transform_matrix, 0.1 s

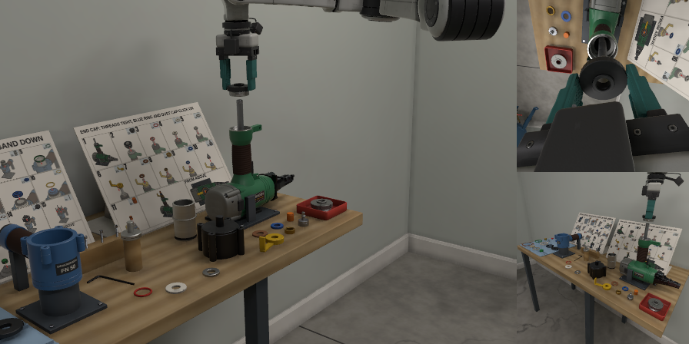R 906 91 347, 0 0 -100, 84 54 0, 57. Camera -342 912 555, 79 -55 -28, -58 -81 -3
matrix: -0.540 0.842 -0.001 0.906 0.842 0.540 0.001 0.091 0.001 0.000 -1.000 0.347; gripper: 0.057

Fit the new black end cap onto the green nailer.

matrix: -0.540 0.842 -0.001 0.906 0.842 0.540 0.001 0.091 0.002 0.000 -1.000 0.336; gripper: 0.047
